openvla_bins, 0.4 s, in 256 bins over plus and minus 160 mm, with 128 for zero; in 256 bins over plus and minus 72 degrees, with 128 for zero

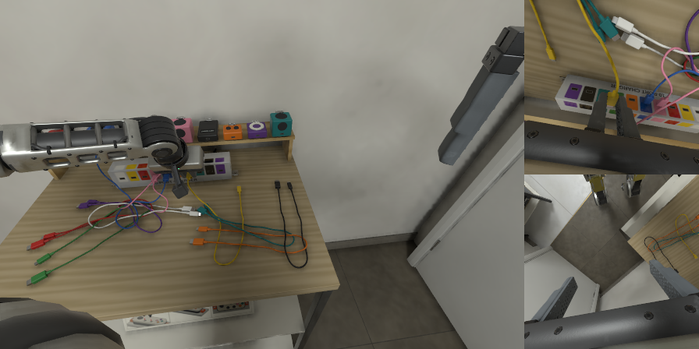R 213 -6 173, 0 74 67, -91 -28 31, 110. L -195 -4 611, -4 30 95, -100 6 -7, 15. Base. Head 25 42. Camera 504, 0 -74 -67

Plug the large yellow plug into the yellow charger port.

128 128 128 128 128 128 255 56 141 118 127 127 127 0 128 128 128 128 128
